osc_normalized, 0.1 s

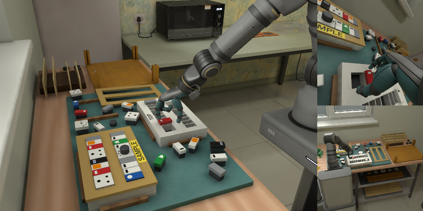R 461 -190 892, 0 1 -100, 72 -69 -1, 34, tips 13 7 104, 13 71 105, 5 36 62. Base. Camera 755 488 1321, -32 -83 -46, -93 36 0

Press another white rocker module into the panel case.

[0.006, 0.044, 0.003, 0.003, 0.007, -0.125, 0.16, 0.000, 0.000, 0.000, 0.000, 0.000, 0.000, 0.000, 0.000, 0.000, 0.000, 0.000, 0.000]
